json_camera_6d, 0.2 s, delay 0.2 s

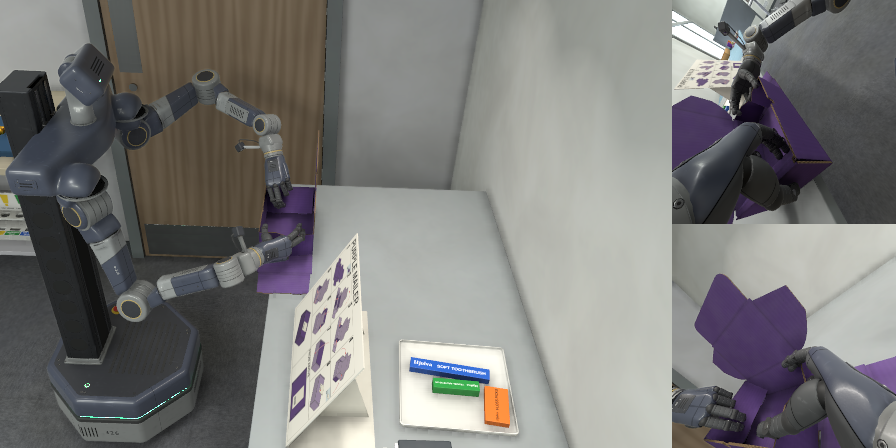R -156 15 1841, 7 -48 88, 100 0 -8, 86, tips 21 -3 125, 24 97 126, 9 98 125, -9 40 65, -22 39 59. L -175 -80 2023, 27 74 62, 0 -64 77, 43, tips 15 -18 124, 24 -77 125, 7 -75 125, -10 -40 66, -22 -39 59. Base. Camera 2001, 4 -80 -60
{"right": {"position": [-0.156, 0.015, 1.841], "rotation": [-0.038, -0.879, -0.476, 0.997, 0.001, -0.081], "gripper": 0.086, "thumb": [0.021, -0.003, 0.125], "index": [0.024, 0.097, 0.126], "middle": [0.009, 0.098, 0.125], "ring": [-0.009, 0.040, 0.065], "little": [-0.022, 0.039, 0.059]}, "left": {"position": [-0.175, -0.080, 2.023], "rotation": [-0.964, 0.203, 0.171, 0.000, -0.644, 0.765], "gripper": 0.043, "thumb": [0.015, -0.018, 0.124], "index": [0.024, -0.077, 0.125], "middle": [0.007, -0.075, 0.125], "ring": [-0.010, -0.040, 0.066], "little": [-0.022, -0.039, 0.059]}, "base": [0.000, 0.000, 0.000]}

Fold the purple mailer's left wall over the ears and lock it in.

{"right": {"position": [-0.155, 0.019, 1.844], "rotation": [-0.028, -0.879, -0.476, 0.997, 0.008, -0.074], "gripper": 0.085, "thumb": [0.015, -0.003, 0.124], "index": [0.023, 0.096, 0.126], "middle": [0.006, 0.097, 0.125], "ring": [-0.009, 0.040, 0.065], "little": [-0.021, 0.039, 0.059]}, "left": {"position": [-0.174, -0.078, 2.030], "rotation": [-0.969, 0.161, 0.185, 0.008, -0.733, 0.680], "gripper": 0.022, "thumb": [0.016, -0.033, 0.122], "index": [0.023, -0.069, 0.125], "middle": [0.007, -0.068, 0.124], "ring": [-0.010, -0.041, 0.062], "little": [-0.021, -0.040, 0.057]}, "base": [0.000, 0.000, 0.000]}
